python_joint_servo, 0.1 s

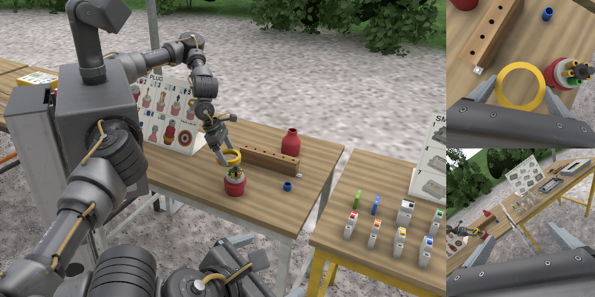R joints 109 129 -74 116 -63 38 -93, 279 -586 1196, 81 40 -41, 33 -91 -25, 110. L joints 95 28 -112 129 -59 -32 -30, 468 125 941, 37 -24 -90, -56 -83 -1, 92. Torso joints 772. Base. Camera 67 -942 1684, 29 80 -53, 94 -34 0
right.servo_j([1.904, 2.252, -1.295, 2.021, -1.100, 0.670, -1.617])
right.gripper.move(0.110)
left.servo_j([1.666, 0.486, -1.951, 2.249, -1.035, -0.555, -0.524])
left.gripper.move(0.092)
torso.move(0.772)
base.move(0.000, 0.000, 0.000)

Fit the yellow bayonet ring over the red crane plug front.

right.servo_j([1.903, 2.252, -1.294, 2.021, -1.101, 0.671, -1.617])
left.servo_j([1.768, 0.447, -1.897, 2.299, -1.080, -0.459, -0.457])
left.gripper.move(0.088)
